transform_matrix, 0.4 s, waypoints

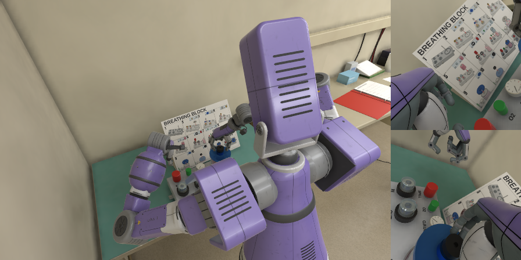R 412 -60 193, -2 0 -100, 62 79 -1, 42, tips 15 18 124, 24 75 125, 6 75 125, -10 40 65. L 441 182 212, 0 0 -100, -92 39 0, 19, tips 17 -23 107, 17 -70 108, 6 -44 74, -10 -40 66. Base. Camera -256 347 910, 73 -31 -61, -43 -90 -7
right matrix: -0.788 0.615 -0.021 0.412 0.616 0.788 -0.001 -0.060 0.016 -0.013 -1.000 0.193; gripper: 0.042; thumb: 0.015 0.018 0.124; index: 0.024 0.075 0.125; middle: 0.006 0.075 0.125; ring: -0.010 0.040 0.065
left matrix: -0.390 -0.921 -0.003 0.441 -0.921 0.390 -0.001 0.182 0.003 0.002 -1.000 0.212; gripper: 0.019; thumb: 0.017 -0.023 0.107; index: 0.017 -0.070 0.108; middle: 0.006 -0.044 0.074; ring: -0.010 -0.040 0.066
base: 0.000 0.000 0.000

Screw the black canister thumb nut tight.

right matrix: -0.988 0.152 -0.015 0.414 0.152 0.988 -0.006 -0.060 0.014 -0.009 -1.000 0.194; thumb: 0.016 0.017 0.124; middle: 0.007 0.075 0.125; ring: -0.010 0.040 0.066
left matrix: -0.390 -0.921 -0.003 0.441 -0.921 0.390 -0.001 0.182 0.002 0.002 -1.000 0.212; gripper: 0.020; thumb: 0.017 -0.022 0.106
